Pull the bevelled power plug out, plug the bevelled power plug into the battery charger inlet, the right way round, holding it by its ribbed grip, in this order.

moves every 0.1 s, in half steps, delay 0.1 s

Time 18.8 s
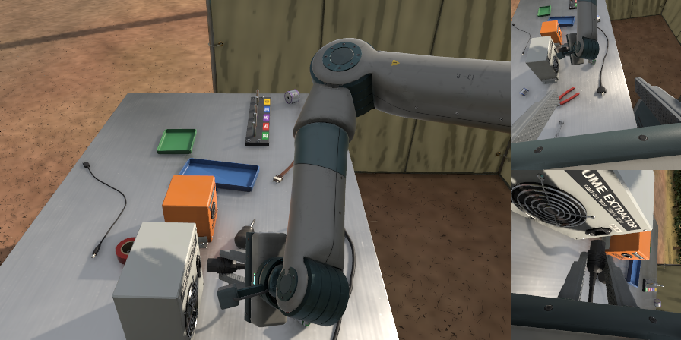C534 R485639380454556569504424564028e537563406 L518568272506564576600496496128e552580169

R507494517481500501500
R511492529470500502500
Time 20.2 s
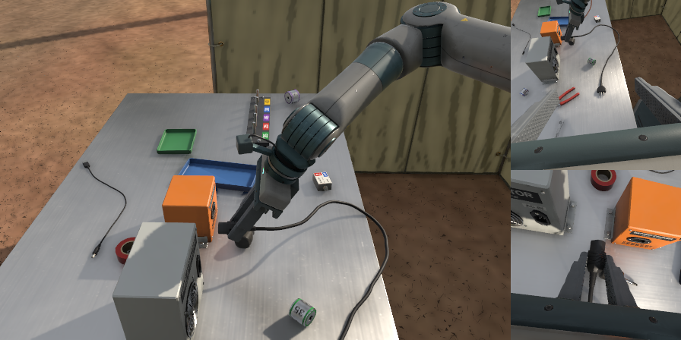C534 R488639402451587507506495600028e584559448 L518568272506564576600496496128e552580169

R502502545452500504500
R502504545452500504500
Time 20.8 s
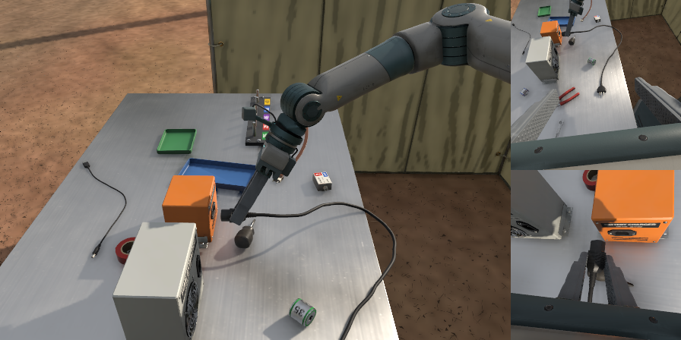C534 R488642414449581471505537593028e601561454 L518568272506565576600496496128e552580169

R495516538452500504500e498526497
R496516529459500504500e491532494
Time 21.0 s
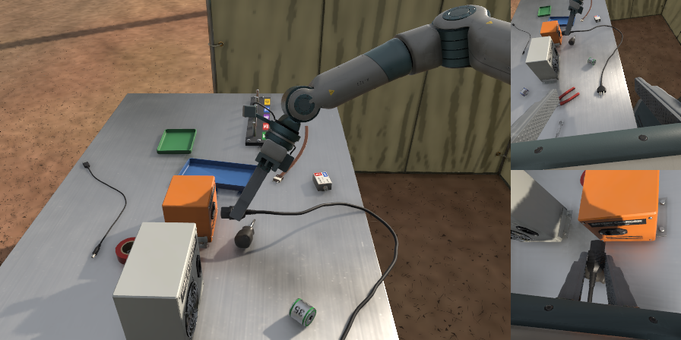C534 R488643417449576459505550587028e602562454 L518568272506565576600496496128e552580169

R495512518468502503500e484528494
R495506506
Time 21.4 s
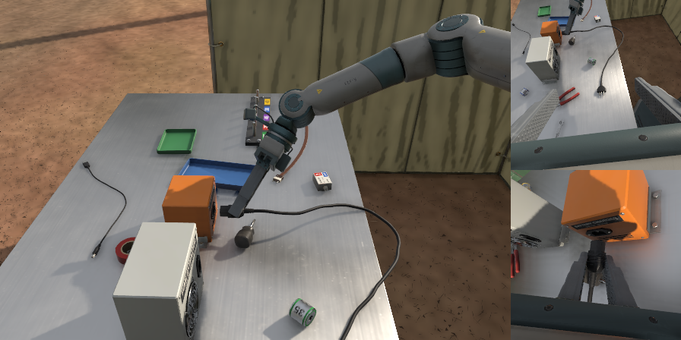C534 R486646421447567447505564577028e601566454 L518568272506565576600496496128e552580169

R499496498
hold
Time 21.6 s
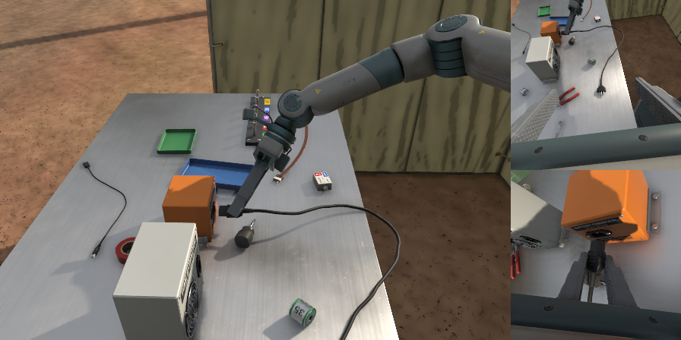C534 R486646421447566447505564576028e600567453 L518568272506564576600496496128e552580169

hold
hold
hold
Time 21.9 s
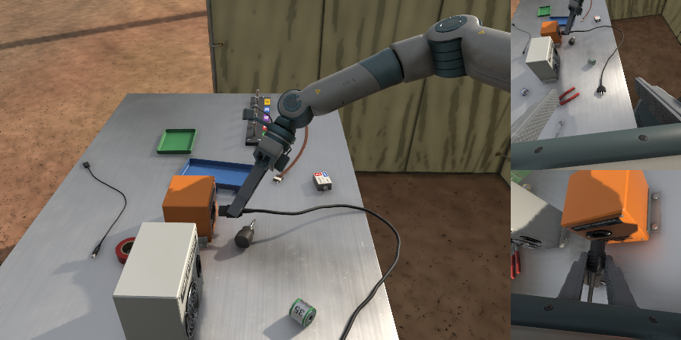C534 R486646421447566447505564576028e600567453 L518568272506565576600496496128e552580169

hold
R502496496
hold
R502496496
R500496497
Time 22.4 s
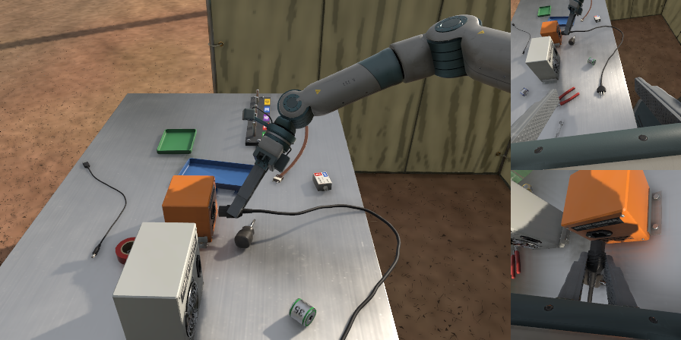C534 R486646421447566447505564576028e600567453 L518568272506565576600496496128e552580169

hold
hold
R494496499498500501500
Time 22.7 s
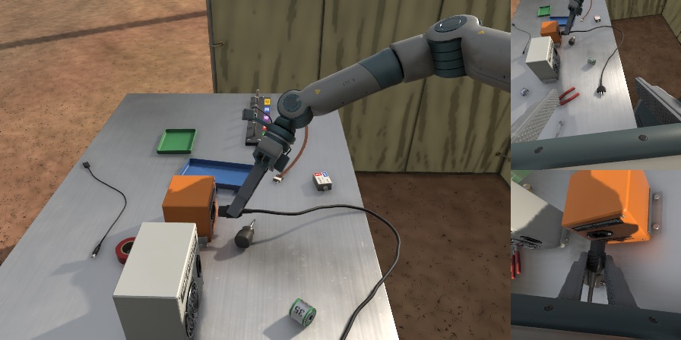C534 R486646421447566447505564576028e600567453 L518568272506565576600496496128e552580169

R490496500
R487496499498498501500
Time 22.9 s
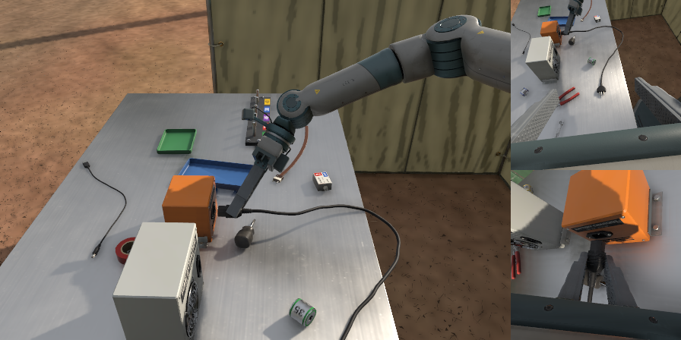C534 R485646421447566447504565576028e600567453 L518568272506565576600496496128e552580169

R489496498
R492496499
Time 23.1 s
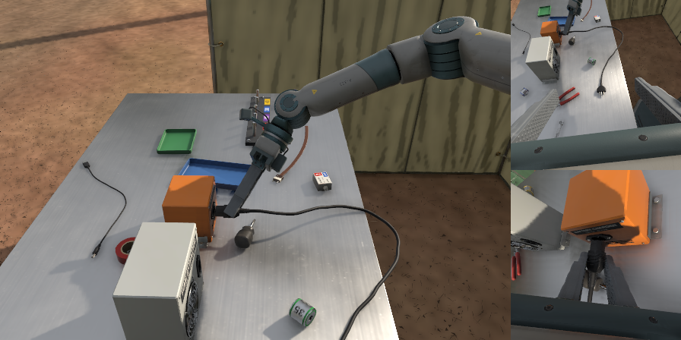C534 R484646421447566446504565576028e598567453 L518568272506565576600496496128e552580169

R492496499
R490496500
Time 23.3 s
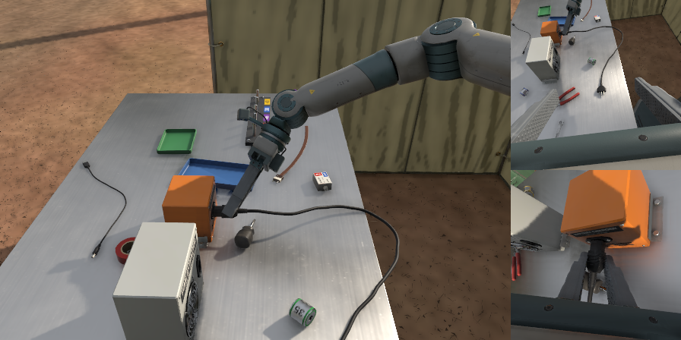C534 R483646421448566446504565576028e597568453 L518568272506565576600496496128e552580169

R490496500
R490496497
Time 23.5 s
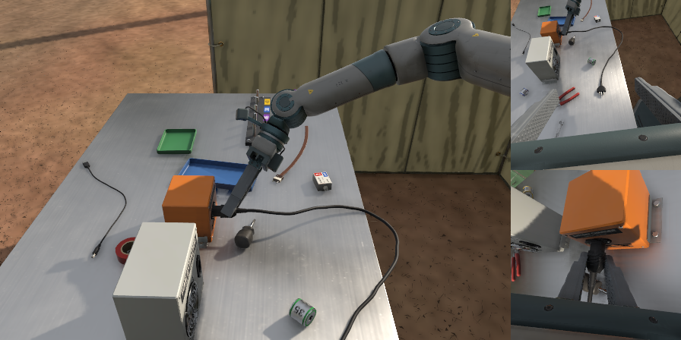C534 R482646421448566446504565576028e596568452 L518568272506565576600496496128e552580169

hold
hold
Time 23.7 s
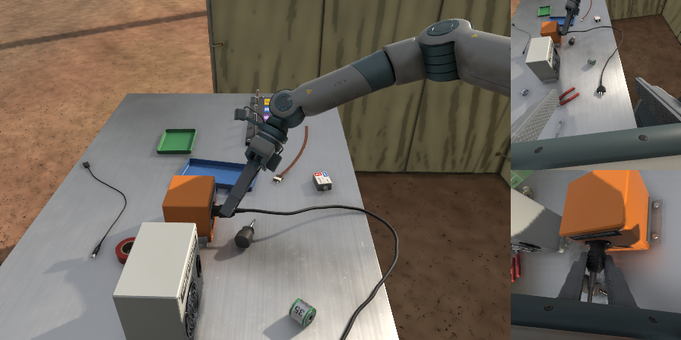C534 R482646421448566446504565576028e596568452 L518568272506565576600496496128e552580169

R490496497
R484494499
R477494499
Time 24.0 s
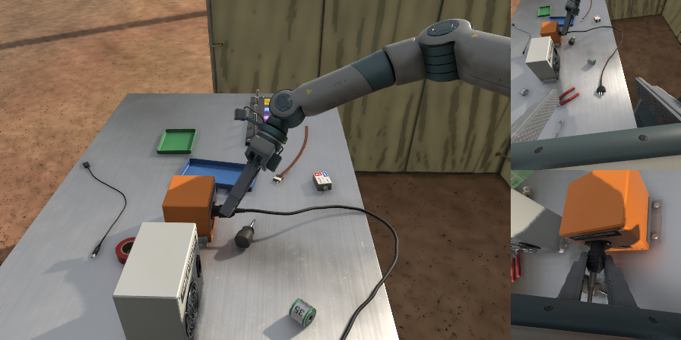C534 R482646421448566446504565576028e595568452 L518568272506565576600496496128e552580169

R472496498500502503500
R472496498
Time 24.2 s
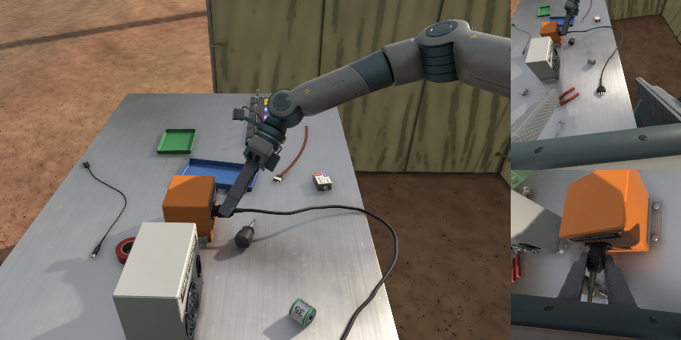C534 R481646421448566446504565576028e594568451 L518568272506565576600496496128e552580169

R470496499
R470496499
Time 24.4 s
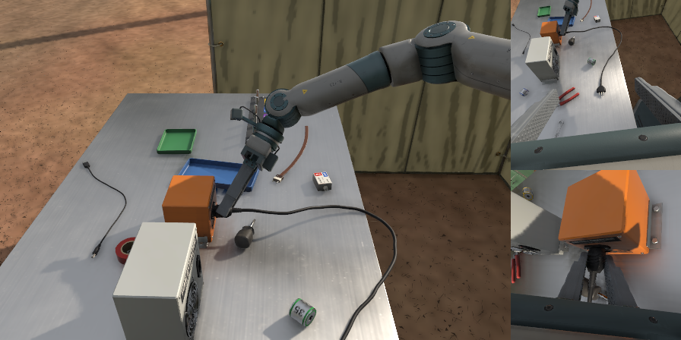C534 R480646421449566445504565576028e593569451 L518568272506565576600497496128e552580169

R473496500
R484496499
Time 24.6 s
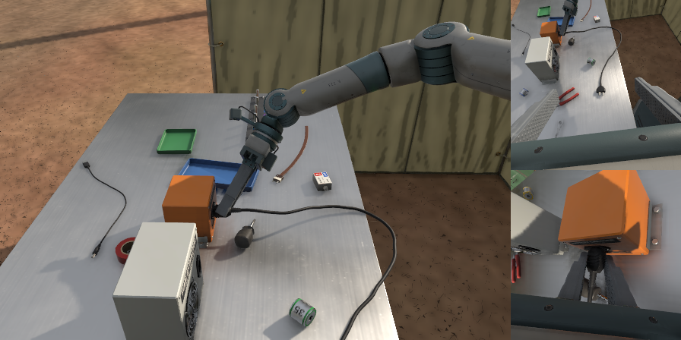C534 R479646422449566445504565576028e592569450 L518568272506565576600497495128e552580169

R496496498
R502496496
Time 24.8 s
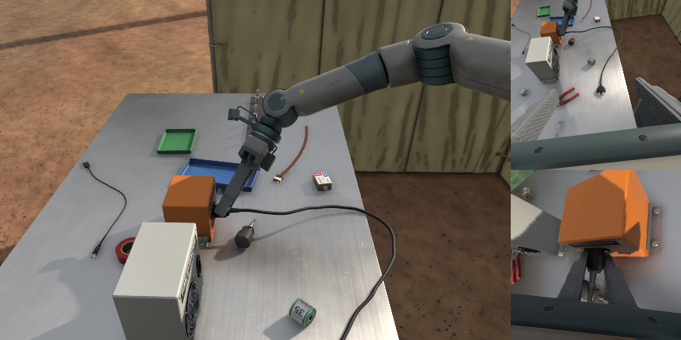C534 R479646422449566445504565576028e592569450 L518568272506565576600496496128e552580169

R507494495
R507494495
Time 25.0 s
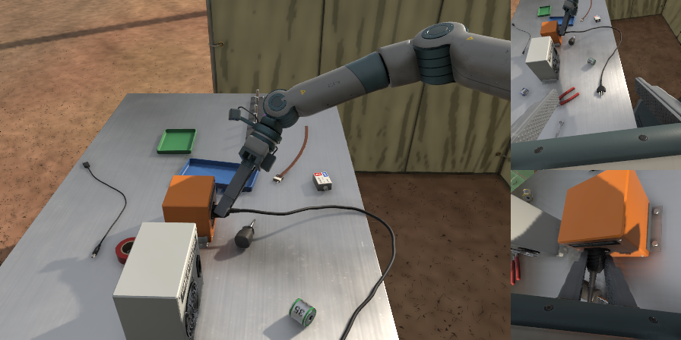C534 R479646421448566446504565576028e593569451 L518568272506565576600496496128e552580169

hold
hold
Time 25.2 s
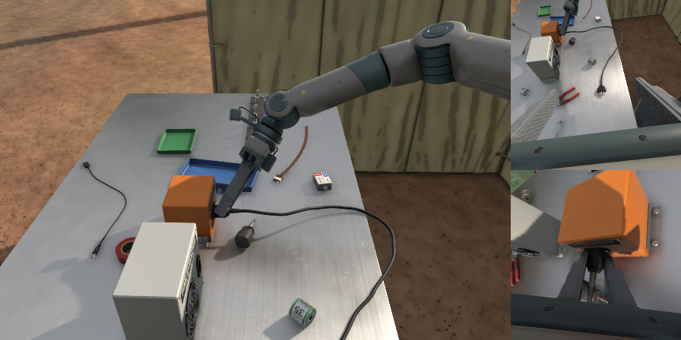C534 R479646421447566446504565576028e593569451 L517568272506565576600496496128e552580169

R502494496
R499494496500500500530
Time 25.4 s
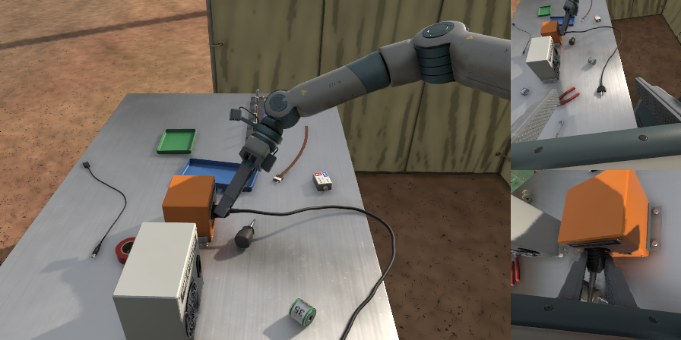C534 R479646421447566446504565576028e594569451 L517568272506565576600496496128e552580168

hold
R500496497
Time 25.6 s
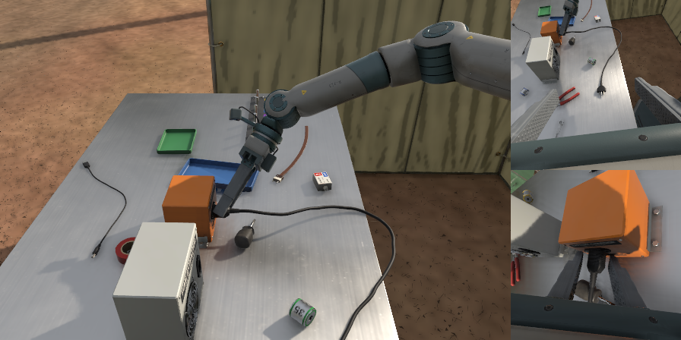C534 R479645421447566446504565576057e593569451 L518568272506564576600496496128e552580168

hold
R503498500
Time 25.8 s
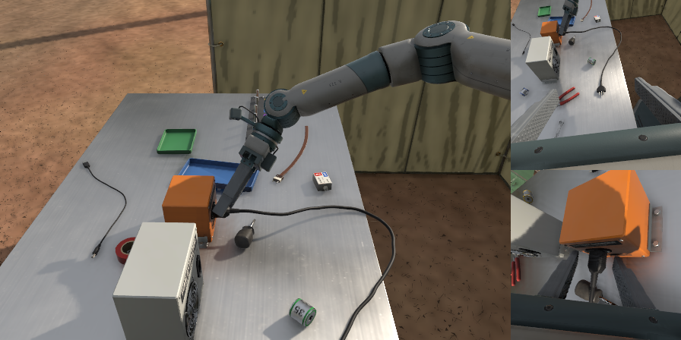C534 R479645421447566446504565576058e593569451 L518568272506564576600496496128e552580168

R512484506
R526468516
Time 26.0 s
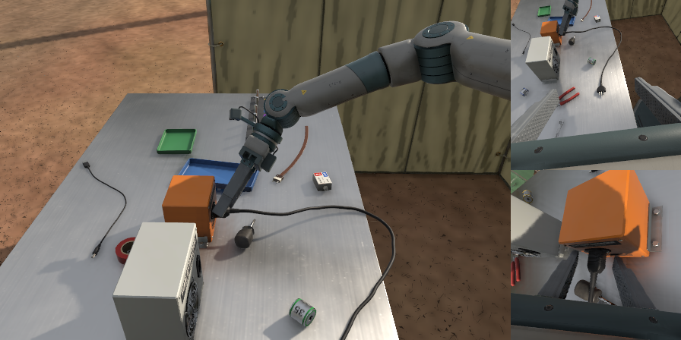C534 R479646421447566446504565576058e593569451 L518568272506565576600496496128e552580169

R544440525
R561420531
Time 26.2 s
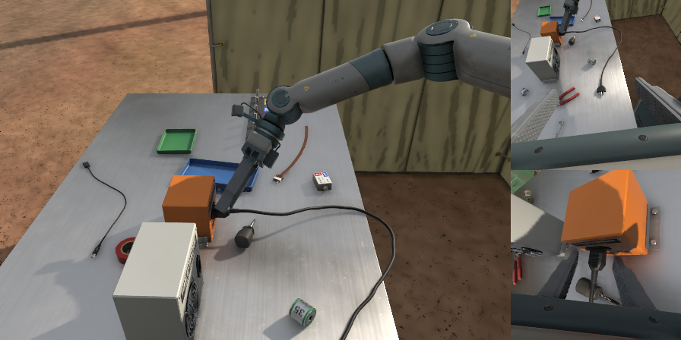C534 R481643423447566446504565576058e595568452 L517568272506565576600496496128e552580169

R572404523
R574398514
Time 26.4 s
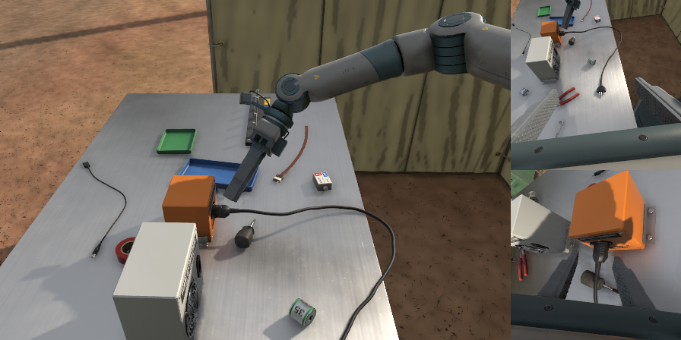C534 R488634426447566447504565576058e605563455 L518568272506564576600496496128e552580169

R566412503
R550430499
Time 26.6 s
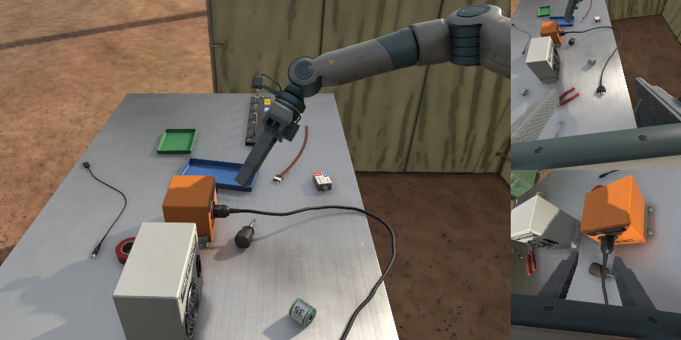C534 R494626427447566447504565576058e612561456 L518568272506564576600496496128e552580169

R531458495
hold
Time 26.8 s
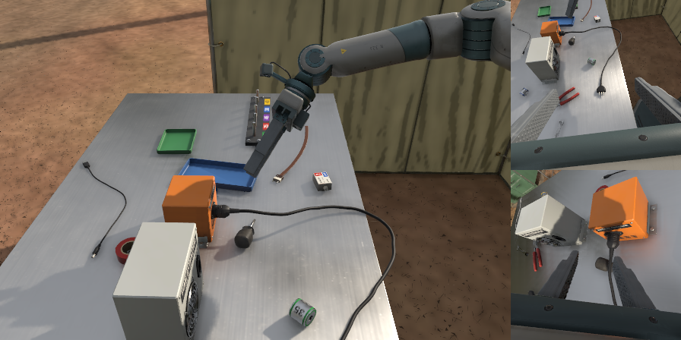C534 R496622427447566447504565576058e615560457 L518568272506564576600496496128e552580169

hold
hold
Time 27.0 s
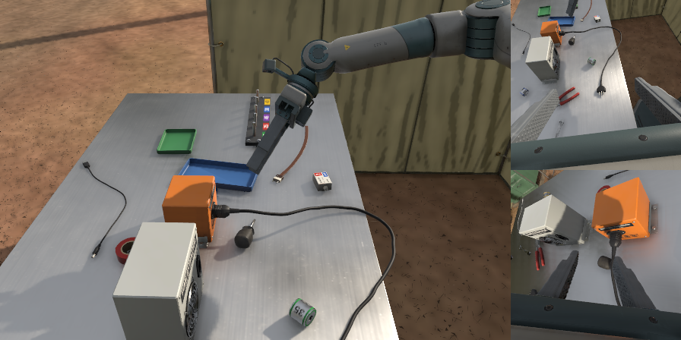C534 R497621427447566446504565576058e616559457 L518568272506565576600496496128e552580169

hold
hold
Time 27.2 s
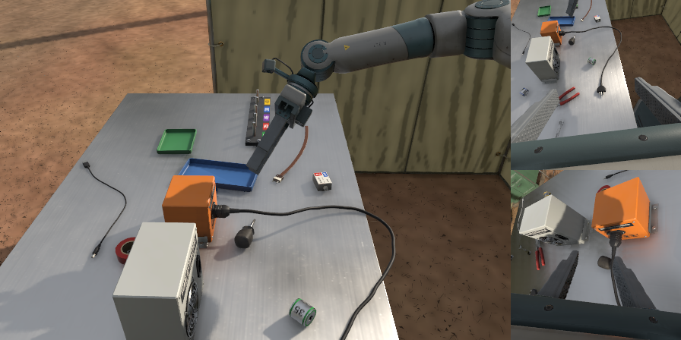C534 R497621427447566446504565576058e616559457 L518568272506565576600496496128e552580169

hold
hold
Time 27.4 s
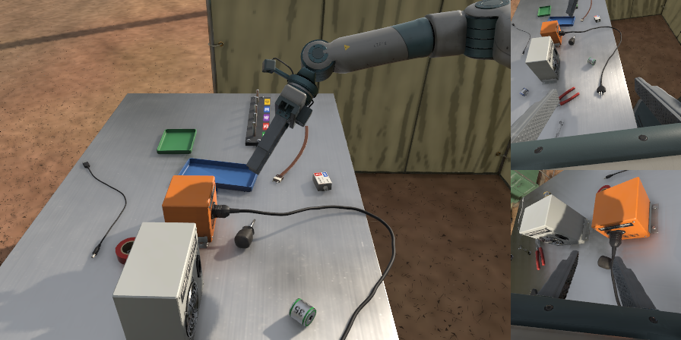C534 R497621427447566446504565576058e616559457 L518568272506565576600496496128e552580169

hold
hold
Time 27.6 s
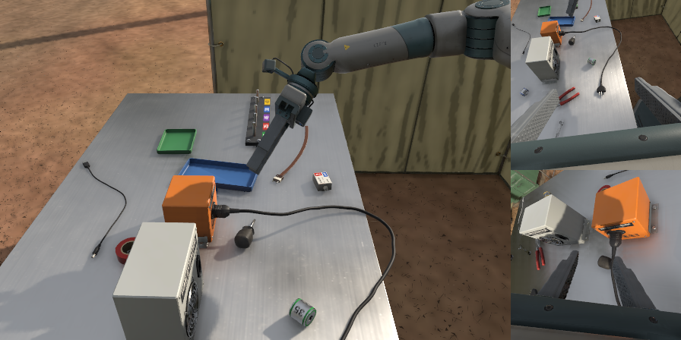C534 R497621427447566446504565576058e616559457 L518568272506565576600496496128e552580169

hold
hold
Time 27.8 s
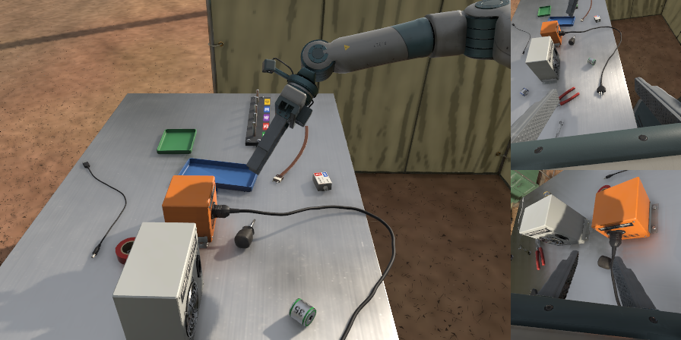C534 R497621427447566446504565576058e616559457 L518568272506565576600496496128e552580169

done
